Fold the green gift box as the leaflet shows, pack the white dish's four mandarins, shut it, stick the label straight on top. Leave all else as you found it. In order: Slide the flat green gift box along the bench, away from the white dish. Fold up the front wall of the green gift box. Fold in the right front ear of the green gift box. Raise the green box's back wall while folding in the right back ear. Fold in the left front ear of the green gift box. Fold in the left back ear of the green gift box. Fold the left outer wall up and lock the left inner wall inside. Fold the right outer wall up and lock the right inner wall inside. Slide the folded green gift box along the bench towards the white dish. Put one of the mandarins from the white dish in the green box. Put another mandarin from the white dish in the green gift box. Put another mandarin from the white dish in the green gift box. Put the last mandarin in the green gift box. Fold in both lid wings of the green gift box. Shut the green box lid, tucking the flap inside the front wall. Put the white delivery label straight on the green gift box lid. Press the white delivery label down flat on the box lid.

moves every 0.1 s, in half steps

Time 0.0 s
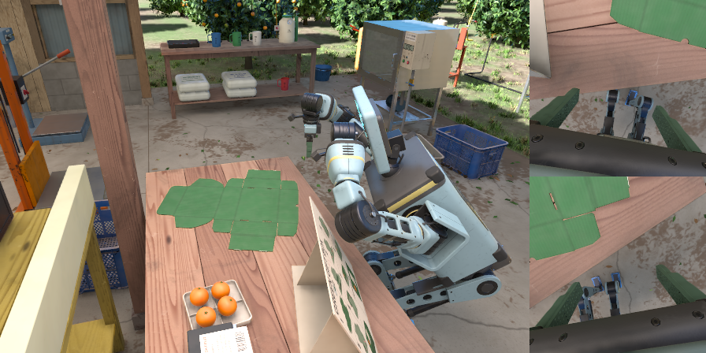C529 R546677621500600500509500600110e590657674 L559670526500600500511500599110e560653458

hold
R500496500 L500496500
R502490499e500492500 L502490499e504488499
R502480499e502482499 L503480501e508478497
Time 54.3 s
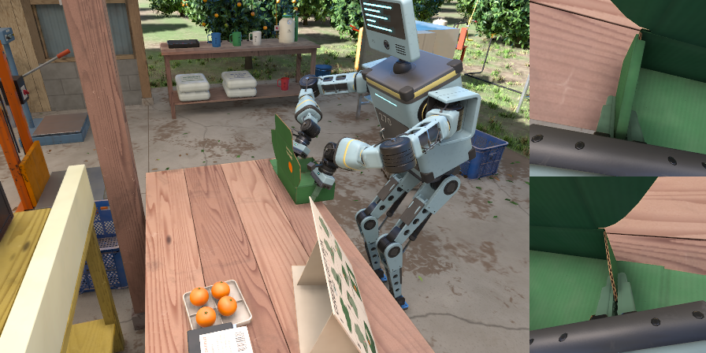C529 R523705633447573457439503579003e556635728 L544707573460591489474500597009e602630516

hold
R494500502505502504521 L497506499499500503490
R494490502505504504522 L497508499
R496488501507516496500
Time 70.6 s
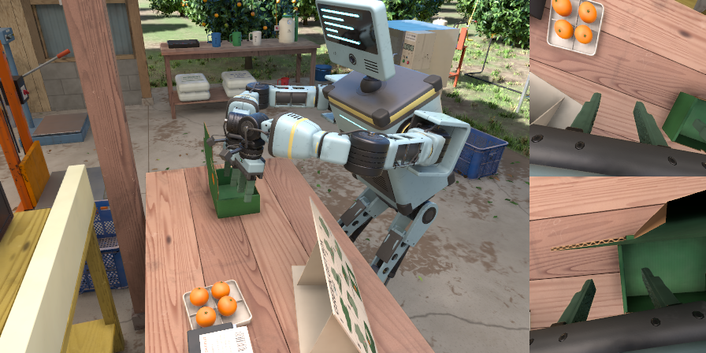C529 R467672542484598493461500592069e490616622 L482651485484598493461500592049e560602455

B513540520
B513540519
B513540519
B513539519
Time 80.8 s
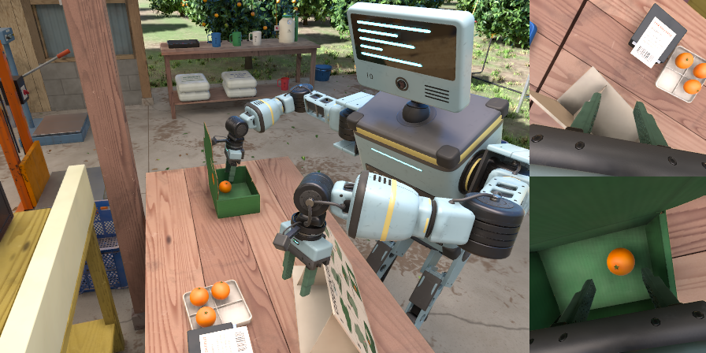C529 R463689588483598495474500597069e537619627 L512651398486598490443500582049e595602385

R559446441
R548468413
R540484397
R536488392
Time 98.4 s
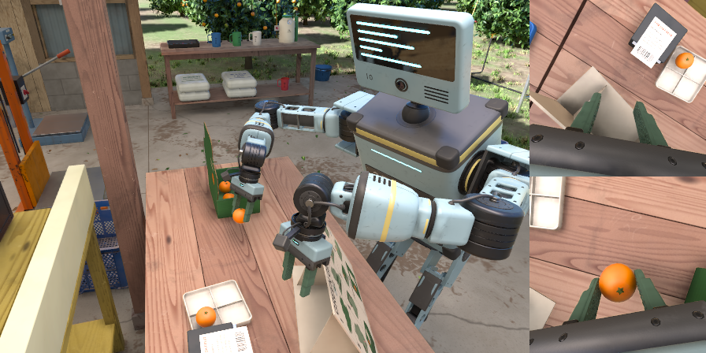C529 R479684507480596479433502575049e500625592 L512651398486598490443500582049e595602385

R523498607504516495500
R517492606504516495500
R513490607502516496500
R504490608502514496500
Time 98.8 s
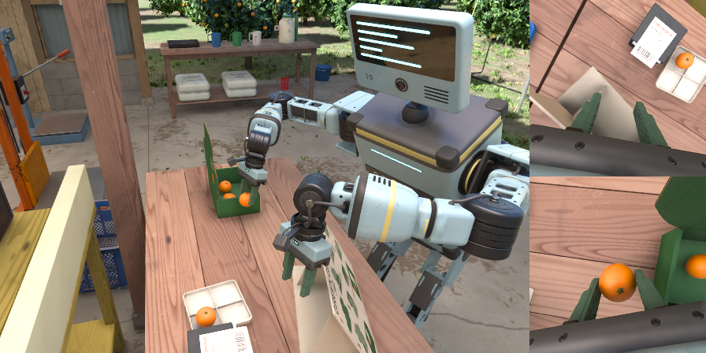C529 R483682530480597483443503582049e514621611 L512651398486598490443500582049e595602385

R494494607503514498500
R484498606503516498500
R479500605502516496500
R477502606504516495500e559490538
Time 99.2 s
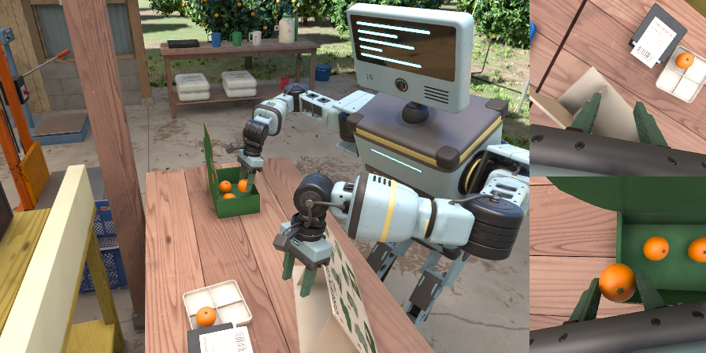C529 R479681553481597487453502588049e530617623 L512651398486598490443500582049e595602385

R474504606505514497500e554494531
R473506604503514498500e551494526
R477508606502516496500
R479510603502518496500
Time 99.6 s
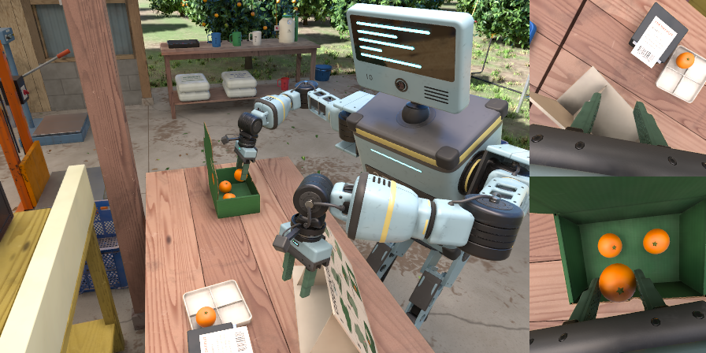C529 R474683576482598491463502593049e541616629 L512651398486598490443500582049e595602385

R483522598503518498500
R491552580503516498500
R495576558503514498500e504506502
R499574532
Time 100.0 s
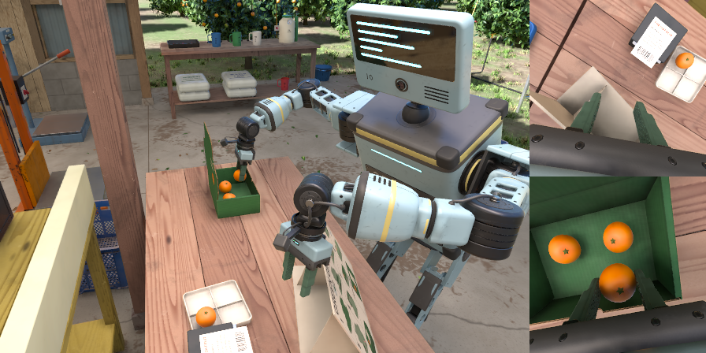C529 R472695591483598495474500596049e545615631 L512651398486598490443500582049e595602385

R497560509
R493552497
R488546496500502500520
R491528497
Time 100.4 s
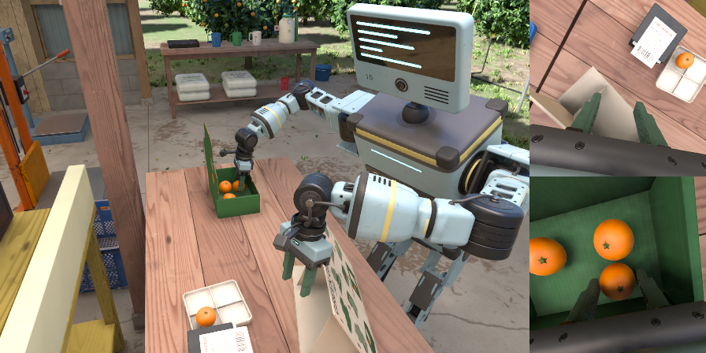C529 R470706591484599495475500597062e540616629 L512651398486598490443500582049e595602385

R497510499
hold
hold
hold
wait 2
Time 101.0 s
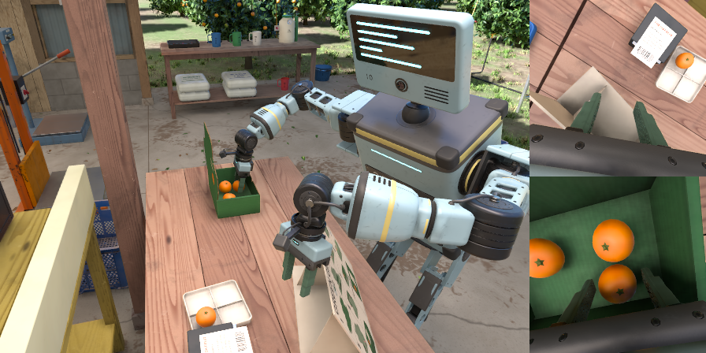C529 R470706591483598495475500597069e539616628 L512651398486598490443500582049e595602385

R508456502
R517414501
R512402482499498503500e536494515
R502412456498496504500
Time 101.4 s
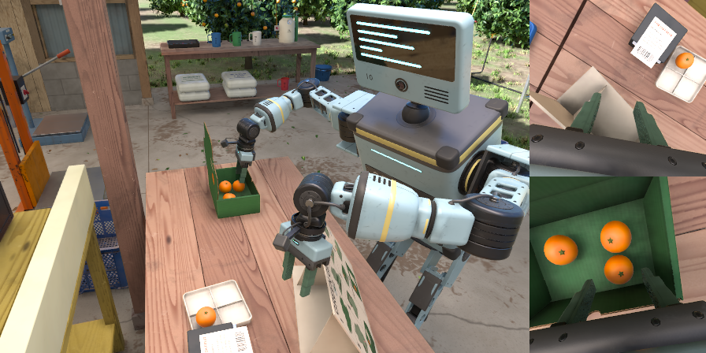C529 R472692590482598495474500597069e545615631 L512651398486598490443500582049e595602385

R502440427497494507500
R512468406497492507500
R520484396496492508500
R524488395496494508500
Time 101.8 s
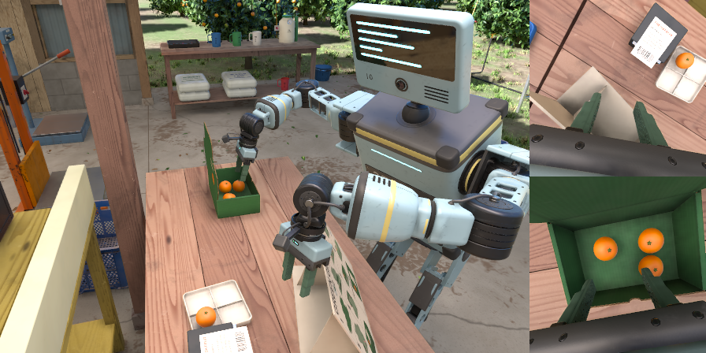C529 R474683571478597492469501595069e541615629 L512651398486598490443500582049e595602385

R526492394497494507500
R524494395497494507500
R523498394496494505500
R521498395496494505500
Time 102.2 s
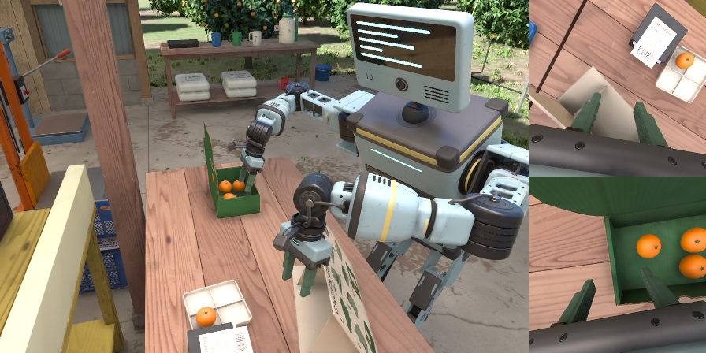C529 R480681549473596489465501594069e529617623 L512651398486598490443500582049e595602385

R516500394496494508500
R511504394496494508500
R503508392497494507500e421520425
R494512393497494507500
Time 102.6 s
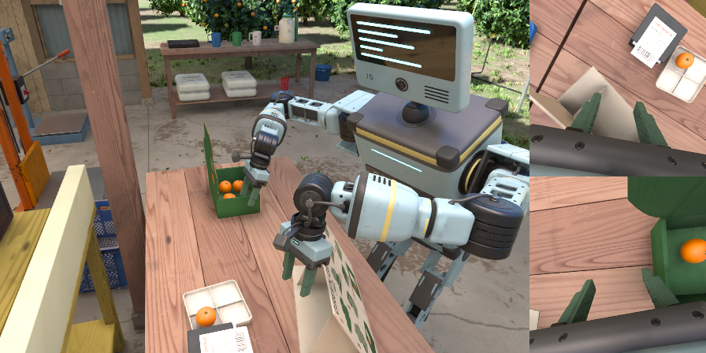C529 R482682526469594485461502592069e513622610 L512651398486598490443500582049e595602385

R490510394496494508500
R491512393496494505500
R490508394497494507500
R490508394496494508500e456516404
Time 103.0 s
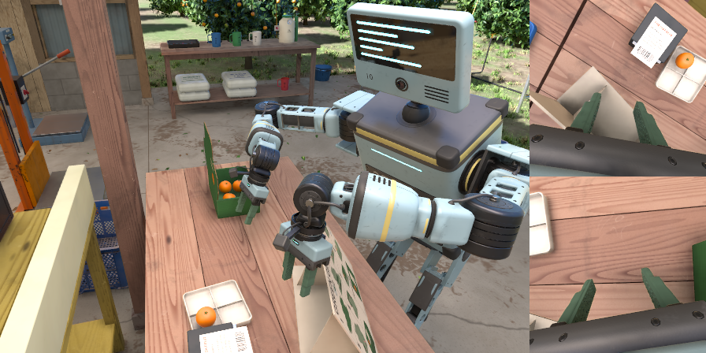C529 R480684503465592482457502590069e499626590 L512651398486598490443500582049e595602385

R490508394496492508500e463510405
R489508392496492508500
R487506393496494508500
R488506395497494507500
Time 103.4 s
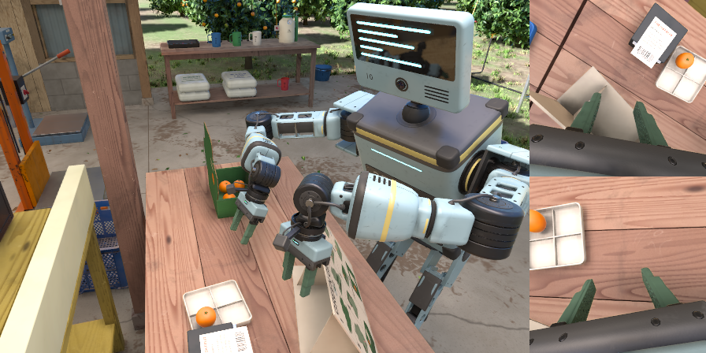C529 R477686480462589477452502588069e492629569 L512651398486598490443500582049e595602385

R485506395497494507500
R484506396496494508500e496508407
R484506396496494508500e501504408
R484506396497494507500
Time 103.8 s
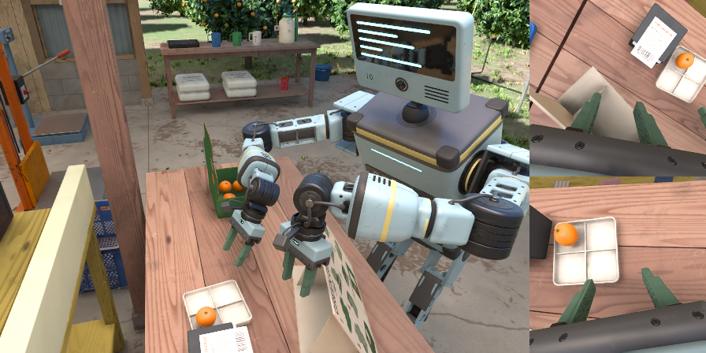C529 R474688457458587474448501586069e491632548 L512651398486598490443500582049e595602385

R481506395497492507500
R479506396496492508500
R478504397496494508500
R477504405496494505500e529502414
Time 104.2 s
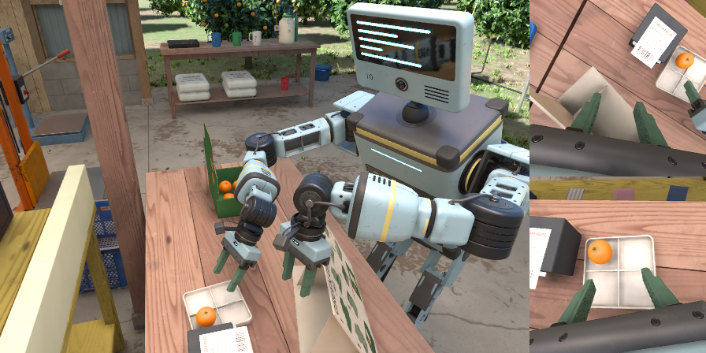C529 R469689434455584470444500583069e495634528 L512651398486598490443500582049e595602385

R486502440498496504500e520498446
R494500480
hold
hold
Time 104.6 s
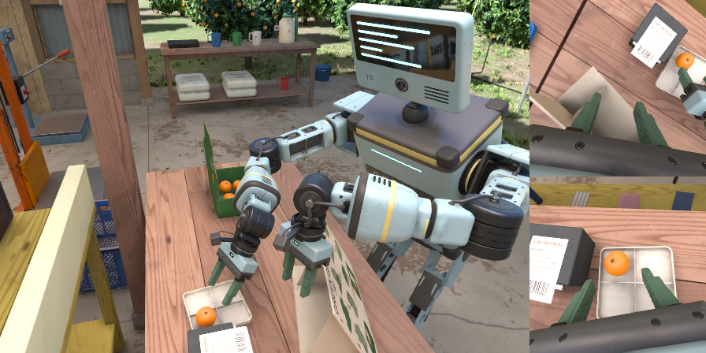C529 R468689427454583468443500582069e498634521 L512651398486598490443500582049e595602385

hold
R500500500
R492516496
R478542486
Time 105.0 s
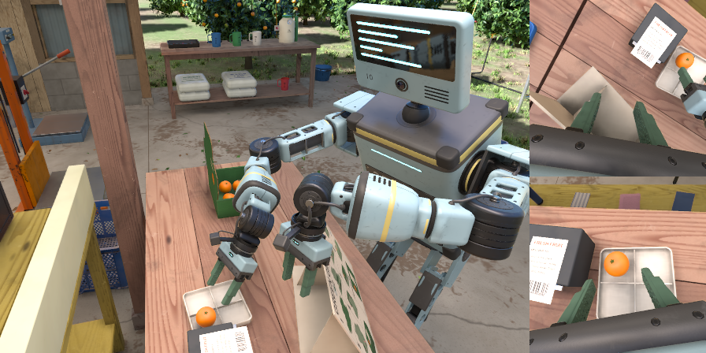C529 R467690426454583468443500582069e498634520 L512651398486598490443500582049e595602385

R473558477
R476552478
R479542483
R478538486
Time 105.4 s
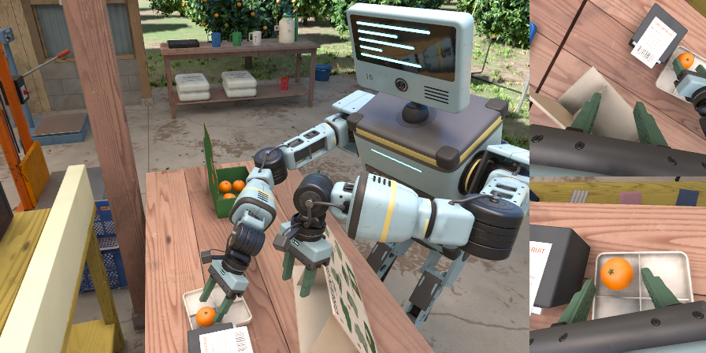C529 R461701422454583468443500582069e503640513 L512651398486598490443500582049e595602385

R483530489
R492514496
hold
hold
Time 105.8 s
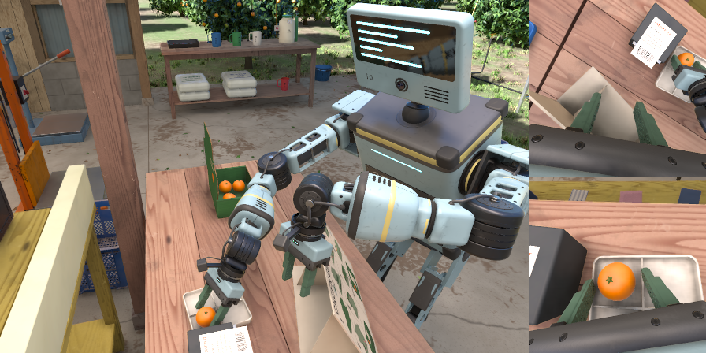C529 R459705421454583468443500582069e505642511 L512651398486598490443500582049e595602385

R500500500500500500497
R499502498
R499502498500500500497
hold
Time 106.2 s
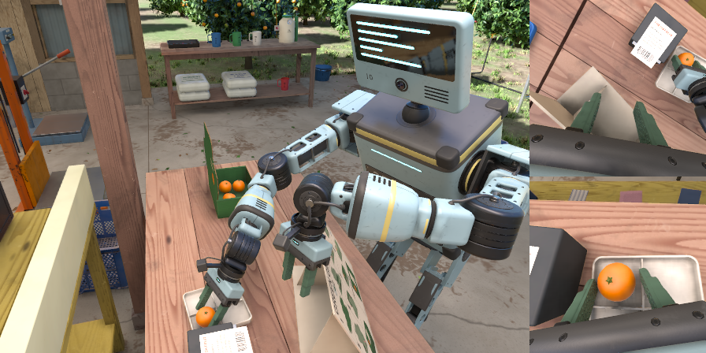C529 R459705420454583468443500582063e505642510 L512651398486598490443500582049e595602385

R500500500500500500497
hold
R500500500500500500497
hold
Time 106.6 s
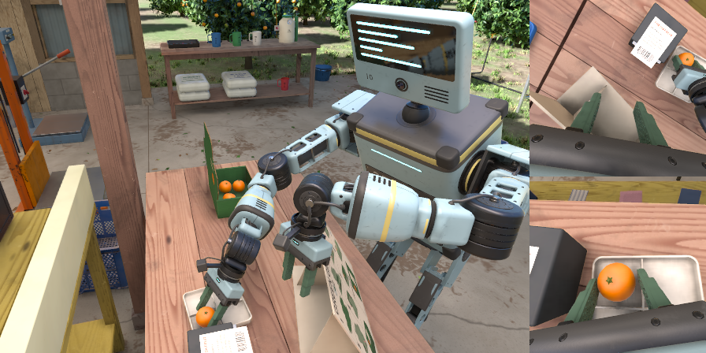C529 R459705420454583468443500582057e505642510 L512651398486598490443500582049e595602385

R500500500500500500497
hold
R500500500500500500497
hold
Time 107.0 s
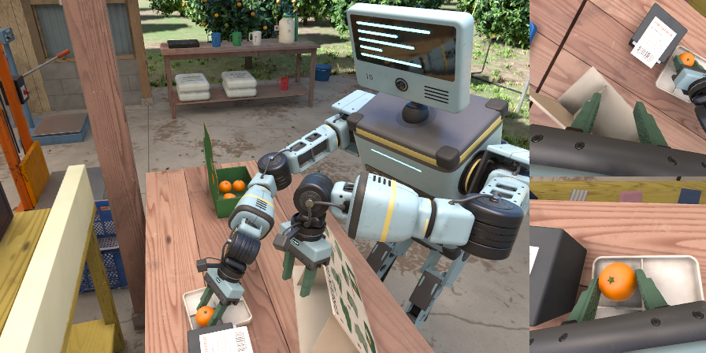C529 R459705420454583468443500582052e505642510 L512651398486598490443500582049e595602385

R500500500500500500497
hold
R500500500500500500497
R500500500500500500497
R499502498500500500497
hold
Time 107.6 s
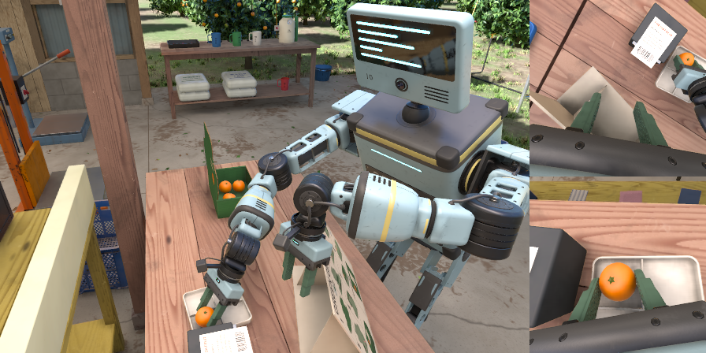C529 R459706420454583468443500582049e505642510 L512651398486598490443500582049e595602385

R500502500500500500497
R500502500
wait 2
R508468504e486478514
R515434512e472462530
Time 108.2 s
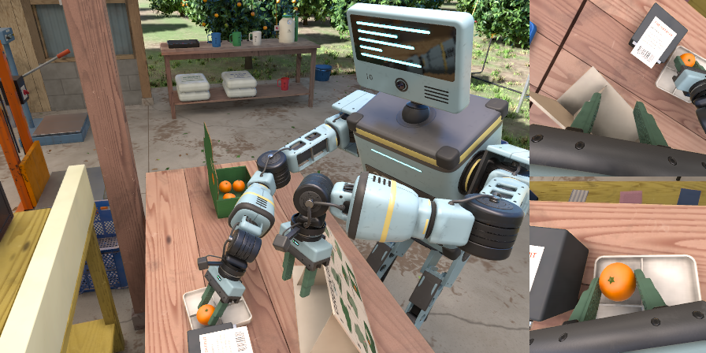C529 R460701421454583468443500582049e504641511 L512651398486598490443500582049e595602385

R517412525499502498500e464454543
R518416541502504496500e465458552
R516430564503506493500e463464568
R516454585503506491500e464474579
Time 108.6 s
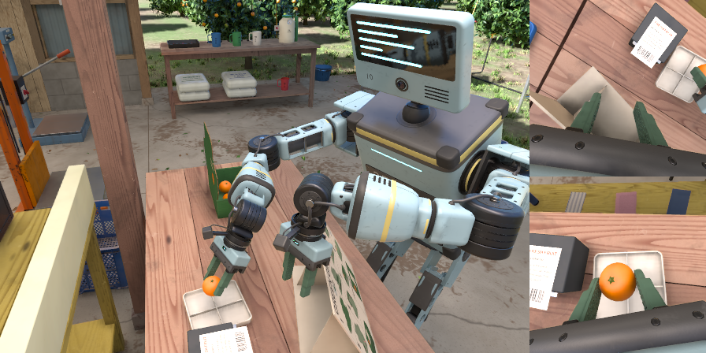C529 R464686432456585471445501584049e497632522 L512651398486598490443500582049e595602385

R518476599503508491500e469484590
R522492605504508492500e475492593
R524498609504508492500e481496594
R524500609504508492500e488496597
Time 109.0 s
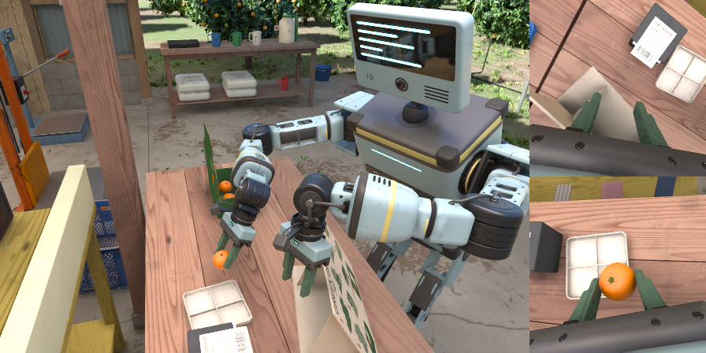C529 R469684454460588475450502587049e491630543 L512651398486598490443500582049e595602385

R525500606504506492500e494494595
R526500608504506492500e500492594
R524502609504506492500
R521502608504506492500
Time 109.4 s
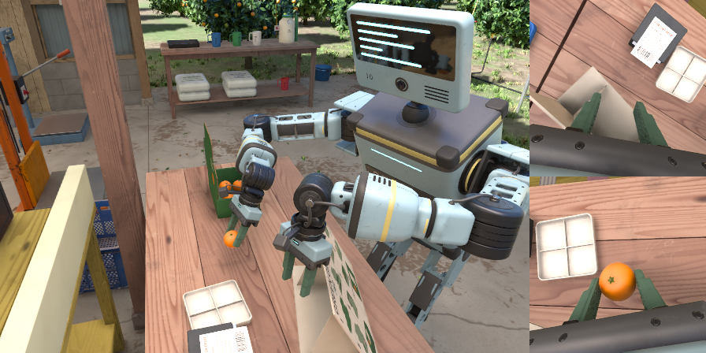C529 R474683477463591479454502589049e491628563 L512651398486598490443500582049e595602385

R522502610503508491500
R521500608504508492500
R519500608504506492500
R517500609504506492500
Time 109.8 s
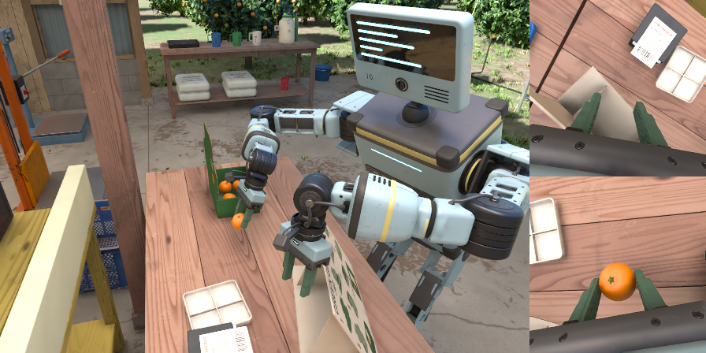C529 R479684500468593483459502591049e497627584 L512651398486598490443500582049e595602385

R515500610504506492500
R514498608504506492500
R512492609504508492500
R510488609504508492500
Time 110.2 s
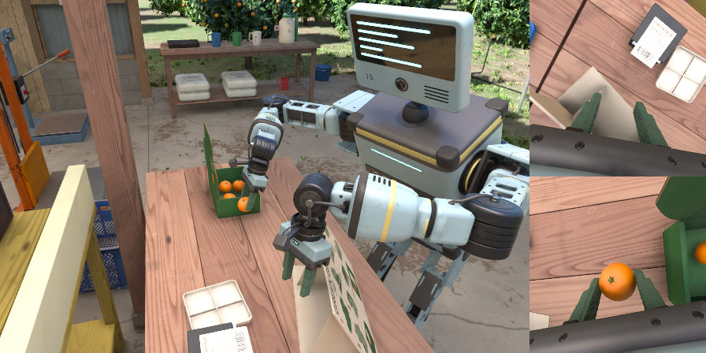C529 R482682524472595488464501593049e508624604 L512651398486598490443500582049e595602385

R504490608504506492500
R497494608503506491500
R488500609503506493500
R483506608503506493500e569486553
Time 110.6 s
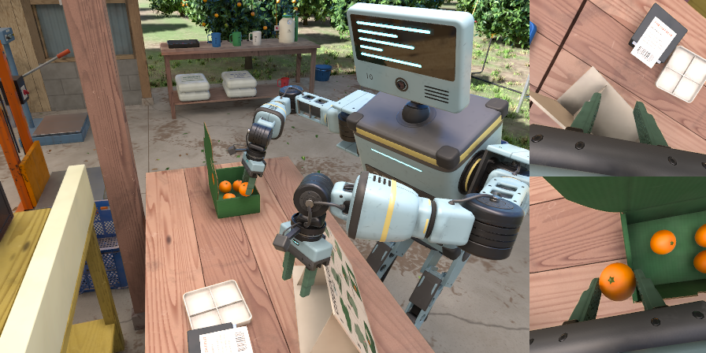C529 R481682547477597491468501595049e525618620 L512651398486598490443500582049e595602385

R481514606504508492500
R483526600504508492500
R491554585504506492500
R498576562504506492500
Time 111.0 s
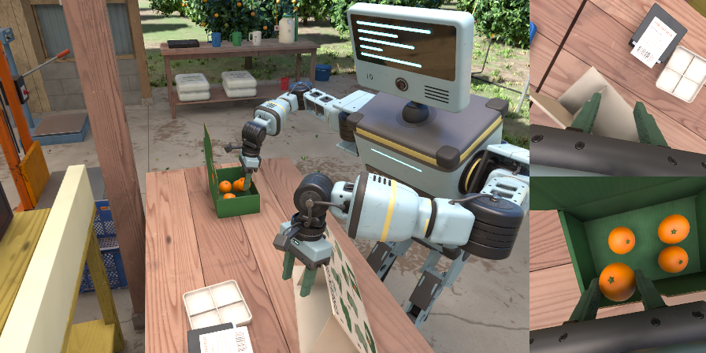C529 R478690567482598494473501596049e536616627 L512651398486598490443500582049e595602385

R499574532
R497562509
R492554498
R488548496500500500520
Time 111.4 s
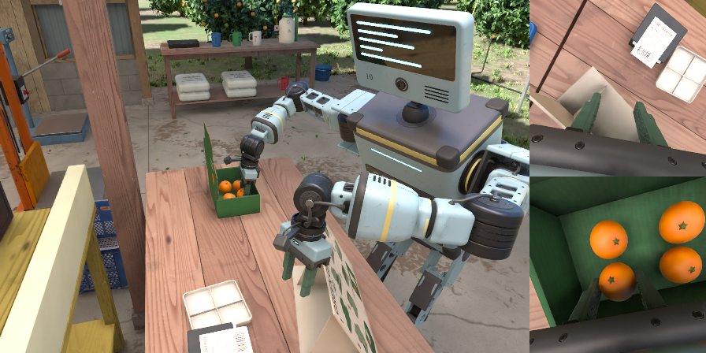C529 R477704569483599495474500597049e533617625 L512651398486598490443500582049e595602385

R492530498
hold
hold
hold
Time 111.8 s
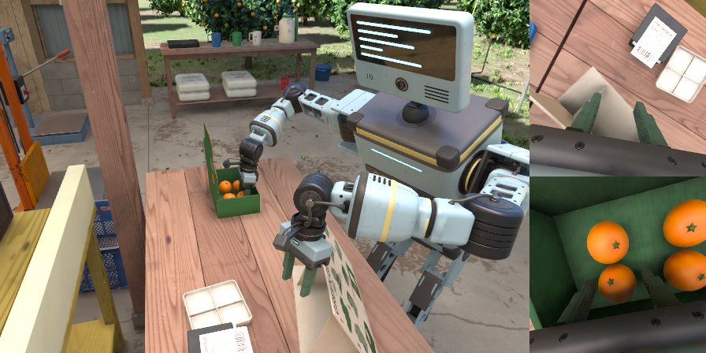C529 R476706569483599495474500597069e531618624 L512651398486598490443500582049e595602385

hold
R508460502
R519420504e543490525
R519402504e544492523
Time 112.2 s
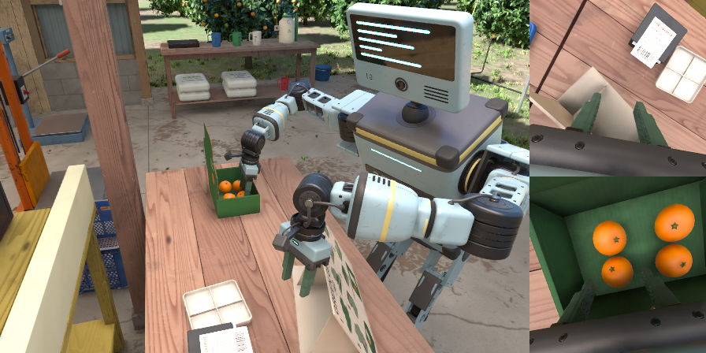C529 R479695570483598495474500597069e535616626 L512651398486598490443500582049e595602385

R512406497500498500497e528494513
R502416474500490500500e503498501
R497428449500480500497e474508486
R492442426502472499500
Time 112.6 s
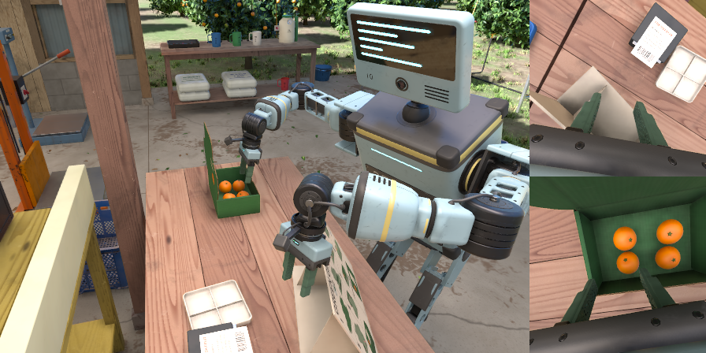C529 R479678562483598493464500593063e537616627 L512650398486598490443500582049e595602385

R490458416502468499497
R488472410499466498500
R487478415499468498497
R491488446500480500500
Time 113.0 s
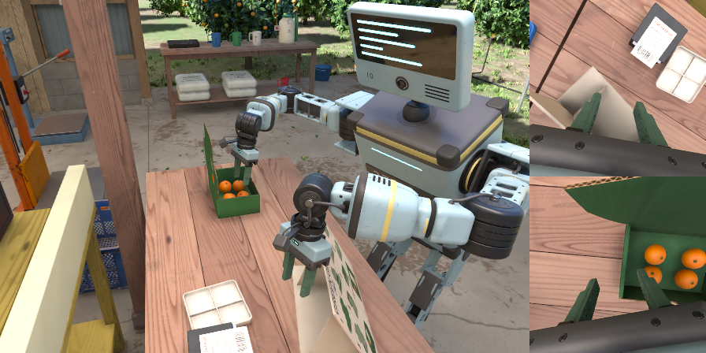C529 R476672544486599490443500582057e523618618 L512651398486598490443500582049e595602385

R497496481500494500497
hold
R501500502498500501497
hold
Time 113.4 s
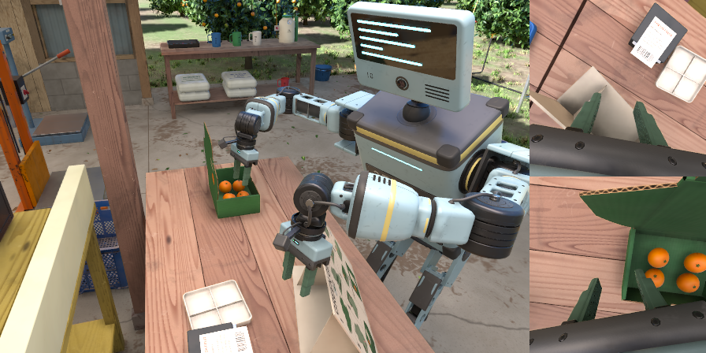C529 R476672544486598490443500582051e521618617 L512651398486598490443500582049e595602385

hold
hold
B500499499
B499496498
B498493497
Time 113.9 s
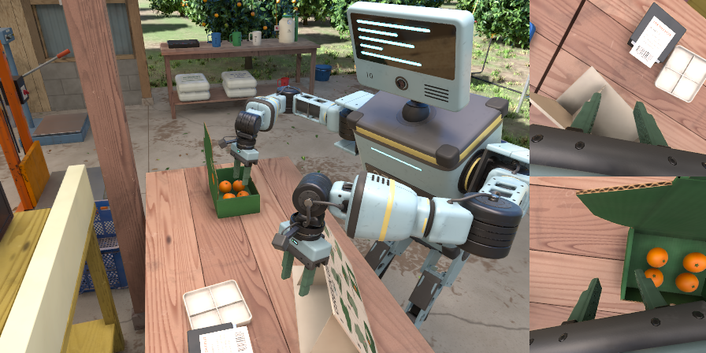C529 R476672545486598490443500582051e521618618 L512651399486598490443500582049e595602386

B496490496
B495487494
B495484493
B495481492
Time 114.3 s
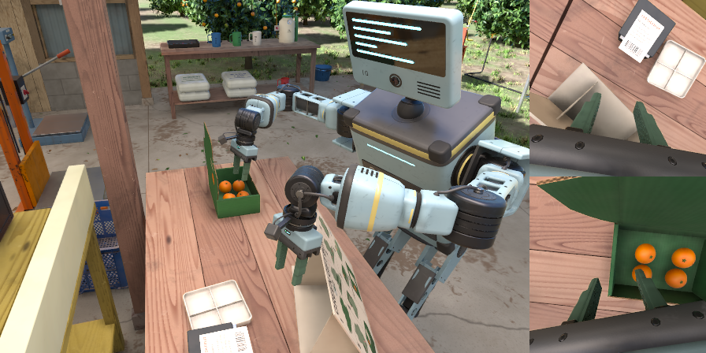C529 R475672554486598490444500583051e521618625 L508651407486598490445500583049e591602391

B494479491
B492477490
B491474489
R501500502 B491472487
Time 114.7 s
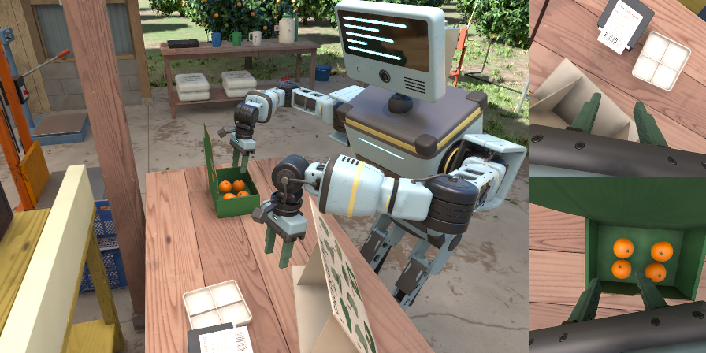C529 R473671569485598490447500585051e522618638 L502651421485598491447500585049e585602402

B490470486
B489468486
B489467486
B489465485
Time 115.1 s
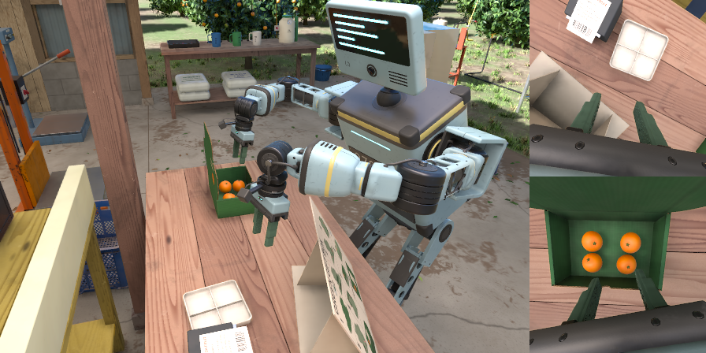C529 R472672589485598491451500587051e523618656 L494651441485598491451500587049e576602418

B488464484
B488463483
B487462483
B487461482
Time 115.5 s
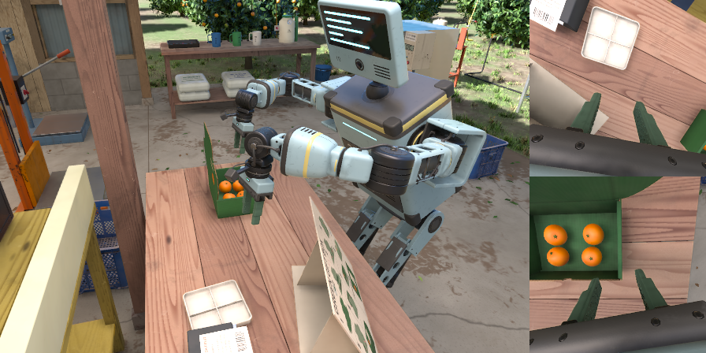C529 R471672613485598492455500589051e526618677 L486651464485598492455500590049e567602437

B487460482
B487460482
B487460483
B487461483
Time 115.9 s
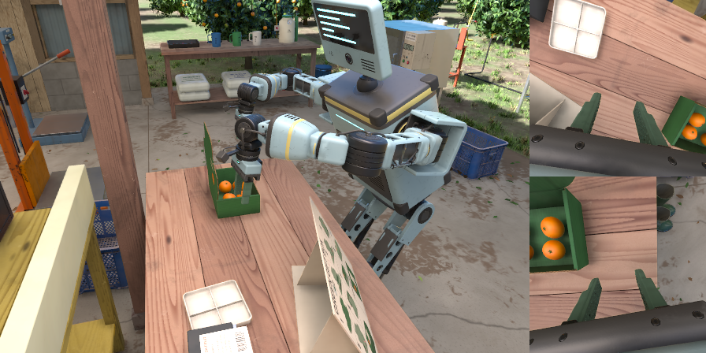C529 R472672639484598493460500592051e530618699 L478651489484598493460500592049e558602457

B487461483
B487461483
B487462483
B488464483
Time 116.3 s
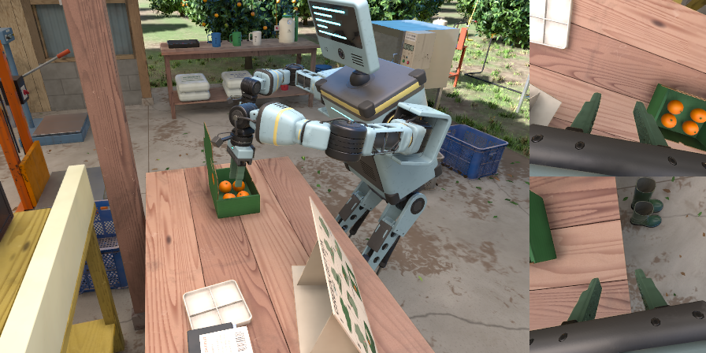C529 R474672663484598493465500594051e535618721 L472651513484598494465500594049e551602477

B488465484
B489466485
B489467486
B490469486
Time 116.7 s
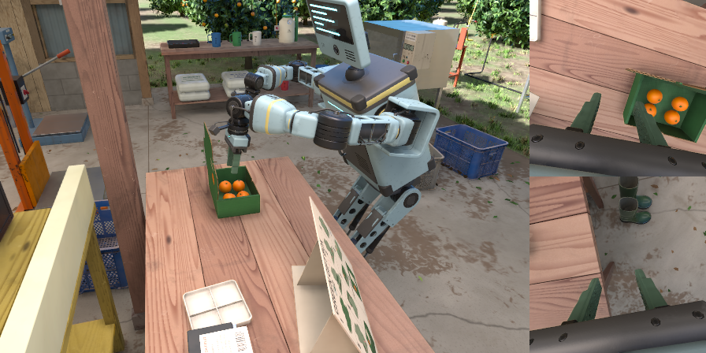C529 R477672685483598494469500595051e541618740 L469651535484598494469500595049e545602496

B491472487
B492474488
B492476490
B493478491
